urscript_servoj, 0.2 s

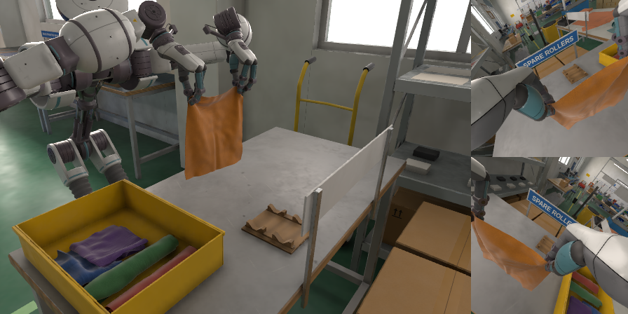R joints 128 38 -73 121 73 -92 74, 643 -7 1189, -1 7 -100, 99 14 0, 0, tips 18 51 153, 29 62 155, 7 63 154. L joints 124 67 -70 125 80 -81 56, 640 232 1175, -1 -14 -99, -100 9 0, 0, tips 21 -47 154, 30 -64 155, 6 -61 153. Torso joints 408. Base. Camera 1383 -729 1465, -56 71 -42, 78 62 1
servoj([2.2410, 0.6646, -1.2743, 2.1082, 1.2660, -1.6068, 1.2963]) # right
rq_move(255) # right
set_thumb([0.018, 0.051, 0.153]) # right
set_index([0.029, 0.062, 0.155]) # right
set_middle([0.007, 0.063, 0.154]) # right
servoj([2.1673, 1.1685, -1.2181, 2.1732, 1.3965, -1.4133, 0.9713]) # left
rq_move(255) # left
set_thumb([0.021, -0.047, 0.154]) # left
set_index([0.030, -0.064, 0.155]) # left
set_middle([0.006, -0.061, 0.153]) # left
set_torso([0.408])
set_base([0.000, 0.000, 0.0000])

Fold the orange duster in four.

servoj([2.2312, 0.6631, -1.2782, 2.1252, 1.2471, -1.6331, 1.3583]) # right
set_thumb([0.025, 0.082, 0.140]) # right
set_index([0.028, 0.041, 0.145]) # right
set_middle([0.007, 0.055, 0.150]) # right
servoj([2.1876, 1.1475, -1.2251, 2.1828, 1.3756, -1.4724, 1.0006]) # left
set_thumb([0.025, -0.078, 0.141]) # left
set_index([0.028, -0.041, 0.146]) # left
set_middle([0.007, -0.054, 0.150]) # left
set_torso([0.405])
set_base([0.000, 0.000, 0.0001])
